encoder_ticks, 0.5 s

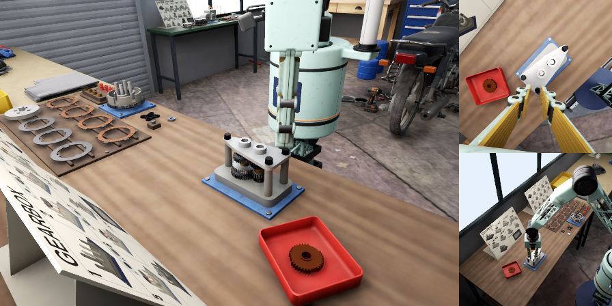R joints -29 34 116 0 30 83, 622 330 974, 0 0 -100, -81 -59 0, 25. Torso joints 159. Base. Camera 1080 636 1245, -61 -61 -50, -69 72 -3
1718,2439,3364,2052,2387,2987,25,159,0,0,2048

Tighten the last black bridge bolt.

1723,2444,3348,2053,2401,2450,25,159,0,0,2048
